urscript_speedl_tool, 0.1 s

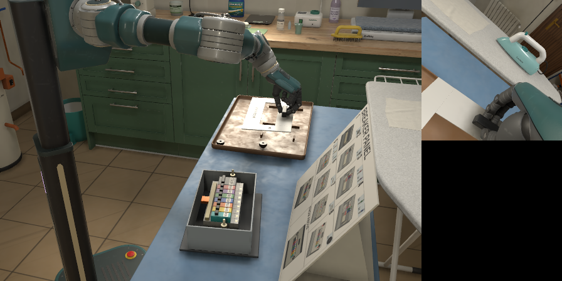R 227 558 1208, -2 100 1, 98 2 -22, 9, tips 15 33 124, 24 57 125, 6 57 125, -10 42 56, -22 41 51. Base. Camera 695, 0 48 88, 100 1 0

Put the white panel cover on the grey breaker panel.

speedl(in_tool([-0.275, -0.048, 0.000, 0.00, 0.00, 0.00]), a=5)
rq_move(255)
set_thumb([0.000, 0.000, 0.000])
set_index([0.000, 0.000, 0.000])
set_middle([0.000, 0.000, 0.000])
set_ring([0.000, 0.000, 0.000])
set_little([0.000, 0.000, 0.000])
set_base([0.000, 0.000, 0.00])
